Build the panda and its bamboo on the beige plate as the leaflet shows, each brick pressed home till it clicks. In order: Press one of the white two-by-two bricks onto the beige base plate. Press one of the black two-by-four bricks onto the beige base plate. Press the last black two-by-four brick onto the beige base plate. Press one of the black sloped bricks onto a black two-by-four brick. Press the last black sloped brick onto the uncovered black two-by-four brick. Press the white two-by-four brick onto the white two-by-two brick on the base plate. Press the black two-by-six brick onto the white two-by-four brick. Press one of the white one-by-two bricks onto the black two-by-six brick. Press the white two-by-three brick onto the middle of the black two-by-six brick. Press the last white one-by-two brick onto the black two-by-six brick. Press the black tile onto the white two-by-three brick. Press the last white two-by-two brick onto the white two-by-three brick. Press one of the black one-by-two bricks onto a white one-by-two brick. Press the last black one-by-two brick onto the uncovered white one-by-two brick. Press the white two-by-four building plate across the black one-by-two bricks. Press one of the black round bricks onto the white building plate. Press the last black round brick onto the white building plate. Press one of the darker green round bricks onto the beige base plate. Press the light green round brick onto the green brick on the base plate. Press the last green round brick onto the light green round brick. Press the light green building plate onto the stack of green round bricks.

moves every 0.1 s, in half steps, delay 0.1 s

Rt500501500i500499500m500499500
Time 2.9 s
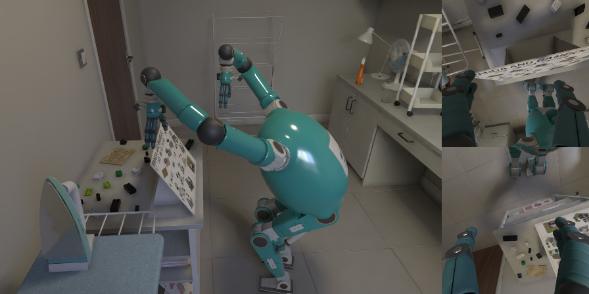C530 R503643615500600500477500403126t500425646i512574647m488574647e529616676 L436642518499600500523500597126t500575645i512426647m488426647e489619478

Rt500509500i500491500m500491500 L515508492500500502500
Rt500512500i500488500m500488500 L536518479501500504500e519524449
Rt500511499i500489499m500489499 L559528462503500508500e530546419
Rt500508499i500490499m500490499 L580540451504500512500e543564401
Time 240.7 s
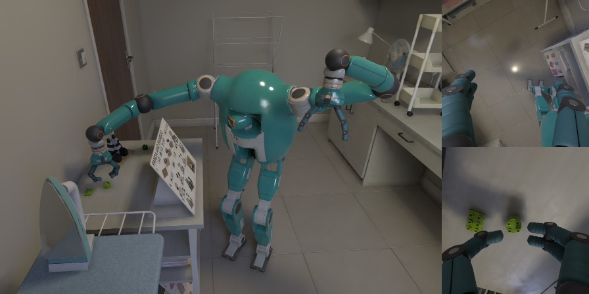C530 R362712541500600500582500557036t500473630i512526631m488526631e401644604 L584622483490597480411500546126t500575645i512426647m488426647e650597526

hold
hold
hold
R496518499500498500500t500498500i500502500m500502500
R495538496500496500500
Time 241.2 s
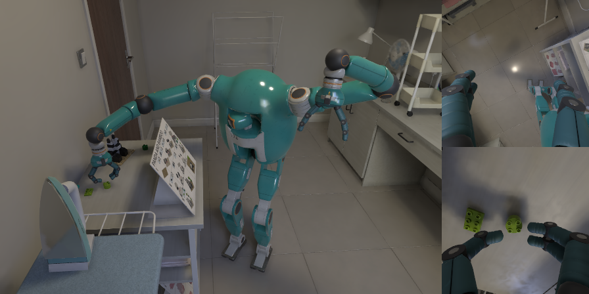C530 R362713541500600500582500558036t500473630i512526631m488526631e402645603 L584622483490597480411500546126t500575645i512426647m488426647e650597526

R497546497
R498538499
R500522500
hold
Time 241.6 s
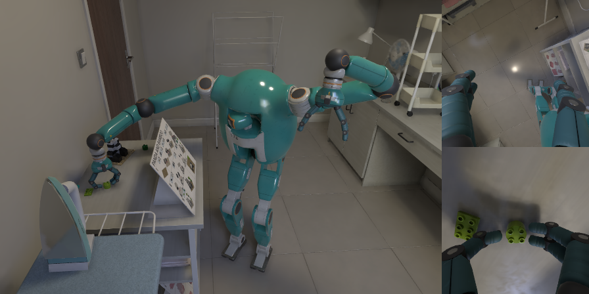C530 R361721541500600500581500559039t500471630i512528631m488528631e403649600 L584622483490597480411500546126t500575645i512426647m488426647e650597526

hold
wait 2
Rt500510500i500491500m500491500
Rt500513500i500487500m500488500
Rt500512500i500487500m500487500
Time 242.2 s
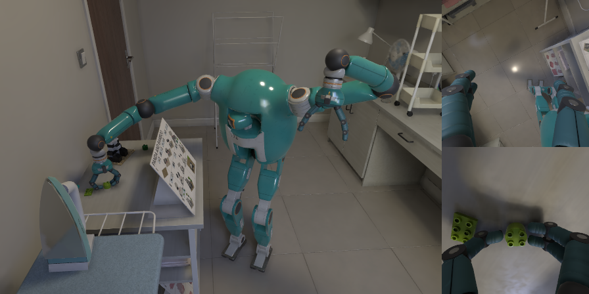C530 R361722541500600500581500559031t500476630i512524631m488524631e403649600 L584622483490597480411500546126t500575645i512426647m488426647e650597526

Rt500499500i500499499m500499499
Rt500500497i500496497m500497497
Rt500506494i500493494m500493495
Rt500511493i500490495m500491495
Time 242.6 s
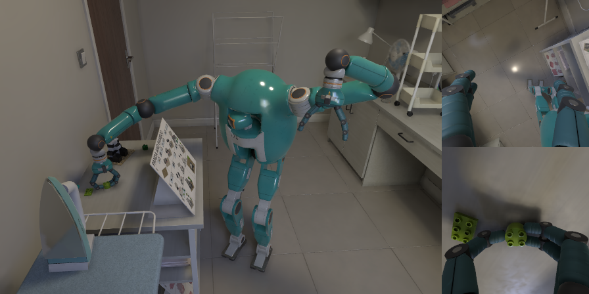C530 R361722541500600500581500559025t500478630i512520631m488520631e403649600 L584622483490597480411500546126t500575645i512426647m488426647e650597526

Rt500510494i500492496
R501488504t500512495i500489496m500490496
R501466515t500511495
R504448539500502500500
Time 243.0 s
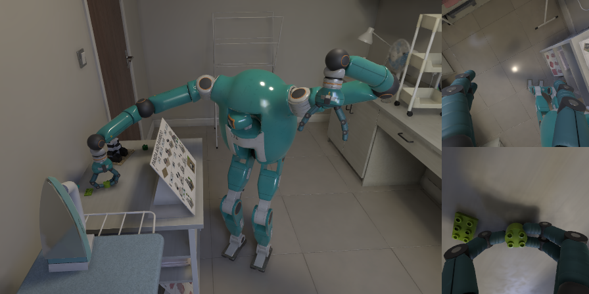C530 R362718542500600500581500559023t500479628i512519630m488519630e402647603 L584622483490597480411500546126t500575645i512426647m488426647e650597526

R510442568500508500500
R509440589500514500500
R511442598500522500500
R510446602499528497500
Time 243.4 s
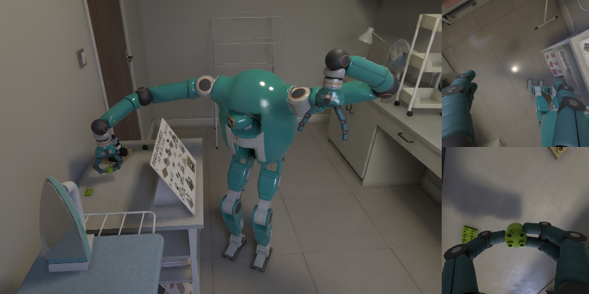C530 R364706559499600500586501551023t500479628i512518630m488519630e399636624 L584622483490597480411500546126t500575645i512426647m488426647e650597526

R509450604499530497500
R507454603501532498500
R506456605501536498500
R506460607501538498500
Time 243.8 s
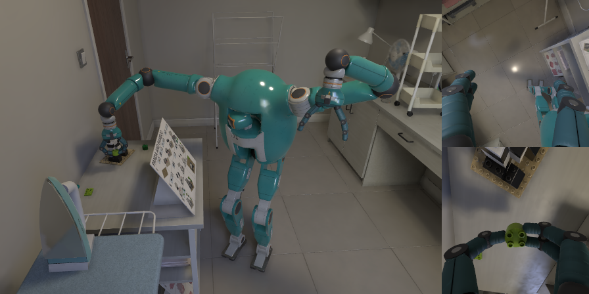C530 R366696582499600500596501529023t500479628i512518630m488519630e403614642 L584622483490597480411500546126t500575645i512426647m488426647e650597526

R503462608501536498500
R501464608501536498500e553390513
R497468608501536498500e550414514
R485482605501532498500e536448513
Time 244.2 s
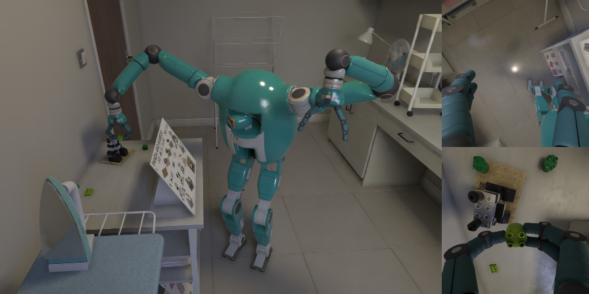C530 R367688605500600500600500501023t500479628i512518630m488519630e414589645 L584622483490597480411500546126t500575645i512426647m488426647e650597526

R468506601501530498500
R450534585501528498500
R434556561502522501500
R428572542502516501500
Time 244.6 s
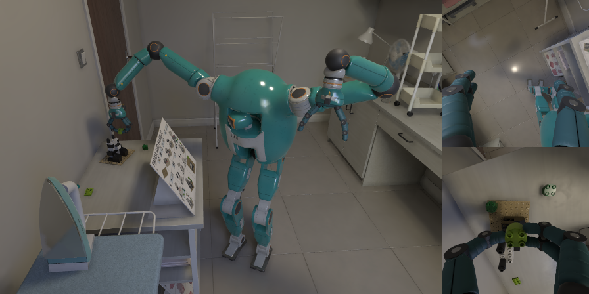C530 R357693623500600500598500481023t500479628i512518630m488519630e413593647 L584622483490597480411500546126t500575645i512426647m488426647e650597526

R431578531
R449572522
R472556510
R489536503
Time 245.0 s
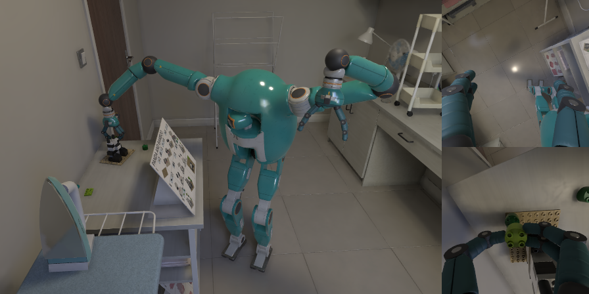C530 R346707628501600500598499478023t500479628i512518630m488519630e407607646 L583622483490597480411500546126t500575645i512426647m488426647e650597526

R496520501
hold
R500502500
hold
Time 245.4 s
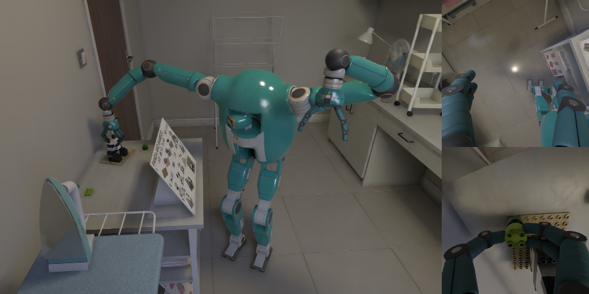C530 R345711628500600500598500478023t500479628i512518630m488519630e405612646 L584622483490597480411500546126t500575645i512426647m488426647e650597526

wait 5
R500508500
R500514500501500503500
R500514500
R500510500
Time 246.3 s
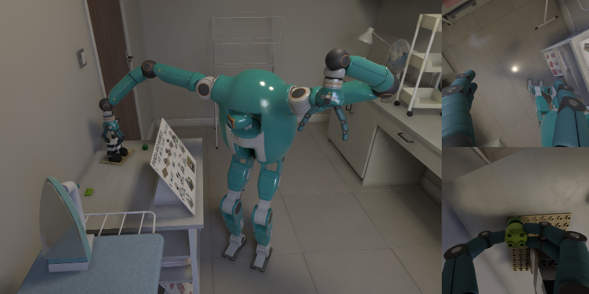C530 R345712628499600501598501478023t500479628i512518630m488519630e405613646 L584622483490597480411500546126t500575645i512426647m488426647e650597526

R500508500
R500508500
R500512500
R500516500
